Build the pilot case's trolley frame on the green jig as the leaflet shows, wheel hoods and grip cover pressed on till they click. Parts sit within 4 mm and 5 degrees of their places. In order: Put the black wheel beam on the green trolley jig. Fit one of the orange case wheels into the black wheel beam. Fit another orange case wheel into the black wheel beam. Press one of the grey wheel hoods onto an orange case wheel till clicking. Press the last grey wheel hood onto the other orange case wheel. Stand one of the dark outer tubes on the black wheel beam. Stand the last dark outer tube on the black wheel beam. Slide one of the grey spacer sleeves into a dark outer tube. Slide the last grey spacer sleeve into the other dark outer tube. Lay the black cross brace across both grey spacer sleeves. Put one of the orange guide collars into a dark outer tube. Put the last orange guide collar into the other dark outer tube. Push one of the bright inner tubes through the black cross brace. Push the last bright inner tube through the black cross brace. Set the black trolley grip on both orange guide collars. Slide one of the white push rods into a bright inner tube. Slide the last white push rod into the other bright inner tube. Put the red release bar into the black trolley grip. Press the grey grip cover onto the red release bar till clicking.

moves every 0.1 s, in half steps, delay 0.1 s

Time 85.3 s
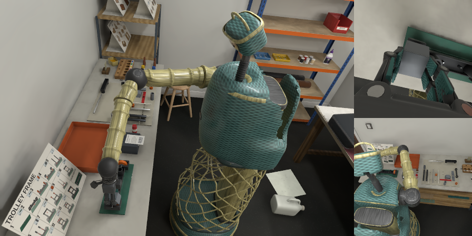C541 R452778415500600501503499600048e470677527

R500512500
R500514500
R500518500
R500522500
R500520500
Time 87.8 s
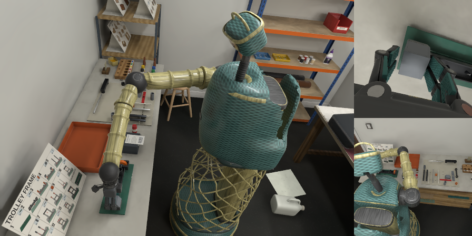C541 R452785415500600500502500600072e470681526

R500474504500502500510
R501462503
R500458504503500499506
R501464503
R499474502
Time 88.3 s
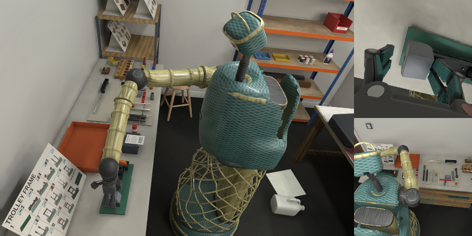C541 R452776415500600500503500600086e470676528

R500486500
hold
R502500497
hold
R502498501
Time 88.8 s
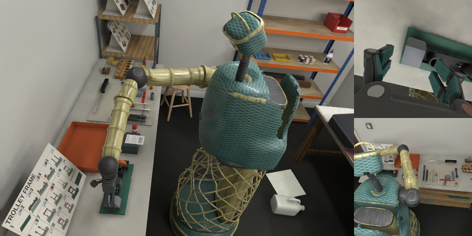C541 R453775415500600500503500600086e470675527

R501484513500502500500
R500472529500506500500
R501470558500512500500
R501476587500516500500
R502484604500518500500
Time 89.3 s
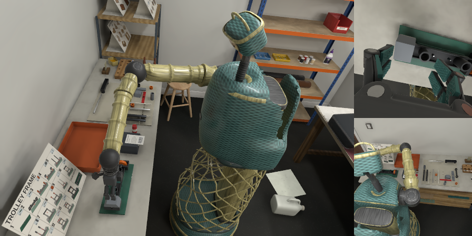C541 R453769427499600500511500599086e468668539

R502492611500520500500e489472602
R502494611499522497500e492480604
R504498612499522497500e497480600
R503500614501522498500e503478599
R502502611501520498500e507480597
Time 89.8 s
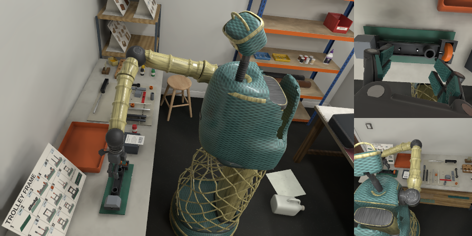C541 R453768457499600500530501595086e467661567

R504502609501520498500e509486596
R502502611501522498500
R504502612501522498500
R504502612501520498500
R502502611503520499500
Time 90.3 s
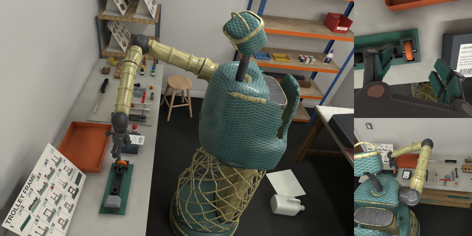C541 R454768487500600500548501588086e471656594

R502500608503520499497
R504502609501522498500
R504502609501522498500e538496596
R504500609501520498500e543500596
R502502608501520498500
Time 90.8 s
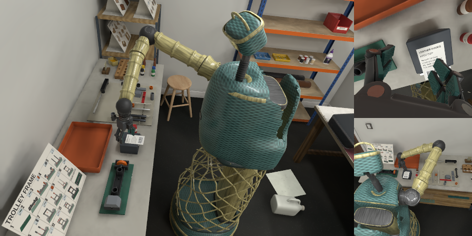C541 R455769517500600500564500577083e481654620

R502502608501522498500
R502502608502520501500
R504500609502520501500
R504502609501522498500e564504586
R503500606501520498500e566510583
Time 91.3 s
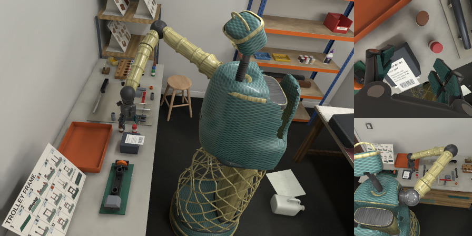C541 R455769547500600500578500562083e497653645

R502502608503520499500e567508577
R502502608503520499500e569508573
R502502608502520501500e575512572
R502500608500522500500
R505502608501522498500
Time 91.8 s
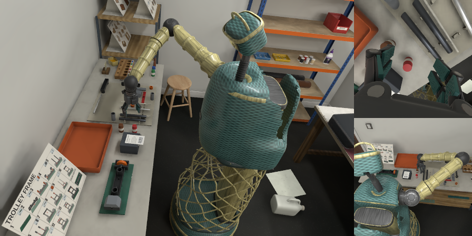C541 R456770574500600500588500548083e513656662

R502500608503520499500
R502502608503520499500
R502502608503522499500
R502502608500522500500e577528547
R502500608500520500500e577530543
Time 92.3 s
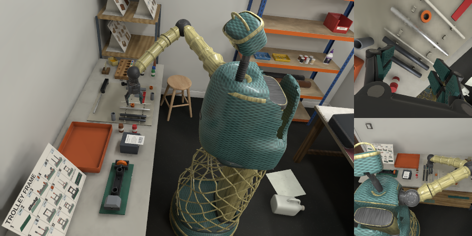C541 R456770607500600500596500527083e539662680

R502500608503520499500e572528537
R502500608503520499500
R503502606503520499500
R502502608502522501500
R502504608502522501500
